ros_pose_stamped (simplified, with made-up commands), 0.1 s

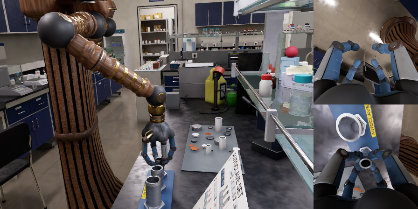R 348 -567 82, 0 0 -100, -31 95 0, 31, tips 0 -25 178, 24 0 178, 0 25 179, -26 0 178. L -56 635 284, 0 0 -100, 90 -43 0, 60, tips 0 40 179, 39 0 178, 0 -39 178, -39 0 178. Base. Camera 307 -1538 606, 4 96 -27, 100 -6 -4
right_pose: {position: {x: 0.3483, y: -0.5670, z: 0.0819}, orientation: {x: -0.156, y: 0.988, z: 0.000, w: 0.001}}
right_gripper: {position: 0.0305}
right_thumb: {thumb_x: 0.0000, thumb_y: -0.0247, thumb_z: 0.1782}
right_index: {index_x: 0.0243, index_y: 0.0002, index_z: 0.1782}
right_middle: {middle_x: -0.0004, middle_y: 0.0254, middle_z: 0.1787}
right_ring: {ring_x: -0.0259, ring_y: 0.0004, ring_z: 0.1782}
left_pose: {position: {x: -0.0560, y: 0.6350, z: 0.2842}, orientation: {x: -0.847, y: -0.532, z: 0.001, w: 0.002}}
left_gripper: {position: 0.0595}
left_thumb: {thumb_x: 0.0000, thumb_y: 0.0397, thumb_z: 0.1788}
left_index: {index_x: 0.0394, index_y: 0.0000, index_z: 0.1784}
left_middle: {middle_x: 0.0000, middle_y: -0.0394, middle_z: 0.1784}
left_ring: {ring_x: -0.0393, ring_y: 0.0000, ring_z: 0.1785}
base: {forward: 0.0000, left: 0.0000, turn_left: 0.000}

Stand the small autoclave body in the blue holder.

right_pose: {position: {x: 0.3481, y: -0.5667, z: 0.0788}, orientation: {x: -0.155, y: 0.988, z: 0.000, w: 0.001}}
right_gripper: {position: 0.0155}
right_thumb: {thumb_x: 0.0000, thumb_y: 0.0035, thumb_z: 0.1603}
right_index: {index_x: -0.0137, index_y: -0.0023, index_z: 0.1512}
right_middle: {middle_x: 0.0007, middle_y: -0.0155, middle_z: 0.1497}
right_ring: {ring_x: 0.0131, ring_y: 0.0019, ring_z: 0.1512}
left_pose: {position: {x: -0.0563, y: 0.6350, z: 0.2841}, orientation: {x: -0.847, y: -0.532, z: 0.001, w: 0.002}}
left_gripper: {position: 0.0594}
left_thumb: {thumb_x: 0.0000, thumb_y: 0.0395, thumb_z: 0.1784}
left_index: {index_x: 0.0398, index_y: 0.0000, index_z: 0.1786}
left_middle: {middle_x: 0.0000, middle_y: -0.0398, middle_z: 0.1786}
left_ring: {ring_x: -0.0397, ring_y: 0.0000, ring_z: 0.1786}
